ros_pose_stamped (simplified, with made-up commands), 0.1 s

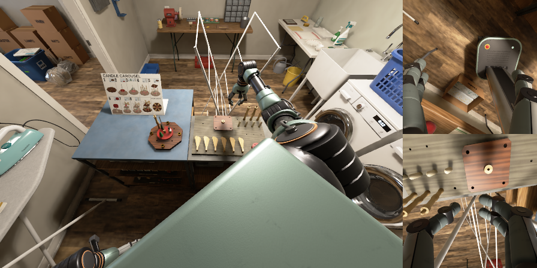R 496 -623 1001, 5 -1 -100, 71 70 3, 28, tips 0 -23 146, 12 22 147, -12 21 147. L 225 255 924, 0 4 -100, -3 -100 -4, 126, tips 0 75 145, 12 -74 147, -12 -74 147. Base. Camera 109 -46 1597, 45 -35 -82, -61 -79 0
right_pose: {position: {x: 0.4956, y: -0.6225, z: 1.0015}, orientation: {x: 0.387, y: 0.922, z: 0.004, w: 0.024}}
right_gripper: {position: 0.0278}
right_thumb: {thumb_x: 0.0000, thumb_y: -0.0233, thumb_z: 0.1458}
right_index: {index_x: 0.0115, index_y: 0.0217, index_z: 0.1467}
right_middle: {middle_x: -0.0115, middle_y: 0.0215, middle_z: 0.1471}
left_pose: {position: {x: 0.2253, y: 0.2552, z: 0.9240}, orientation: {x: -1.000, y: 0.014, z: -0.002, w: 0.021}}
left_gripper: {position: 0.1261}
left_thumb: {thumb_x: 0.0000, thumb_y: 0.0751, thumb_z: 0.1454}
left_index: {index_x: 0.0115, index_y: -0.0741, index_z: 0.1465}
left_middle: {middle_x: -0.0115, middle_y: -0.0741, middle_z: 0.1465}
base: {forward: 0.0000, left: 0.0000, turn_left: 0.000}

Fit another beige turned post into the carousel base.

right_pose: {position: {x: 0.4662, y: -0.6677, z: 1.0060}, orientation: {x: 0.427, y: 0.904, z: -0.012, w: 0.033}}
right_gripper: {position: 0.0277}
right_thumb: {thumb_x: 0.0000, thumb_y: -0.0234, thumb_z: 0.1458}
right_middle: {middle_x: -0.0115, middle_y: 0.0206, middle_z: 0.1470}
left_pose: {position: {x: 0.2254, y: 0.2553, z: 0.9240}, orientation: {x: -1.000, y: 0.014, z: -0.002, w: 0.021}}
base: {forward: 0.0001, left: 0.0001, turn_left: 0.000}
